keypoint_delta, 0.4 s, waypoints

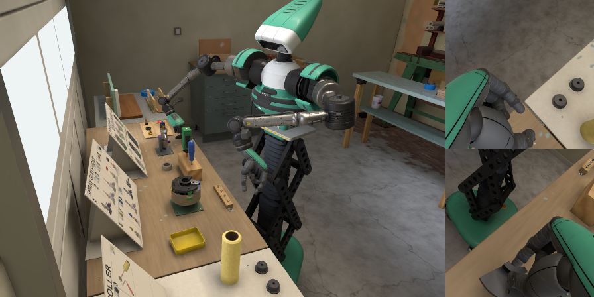R -223 779 1731, 16 98 14, 63 1 -78, 0, tips 14 36 124, 16 55 126, 7 44 65, -10 41 58, -21 40 53. L 108 589 874, -25 88 -40, -96 -28 -1, 13, tips 15 -27 124, 15 -66 125, 7 -44 74, -10 -40 66, -22 -39 60. Base. Camera 832, 1 45 89, 100 -3 0

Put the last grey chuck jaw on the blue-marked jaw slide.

R575449456476499507488499522t503513495i502488496m500501498r500500500l500501499 L501500500504501500495499500t500500500i500500500m500501499r500500500l500500500 B500500500
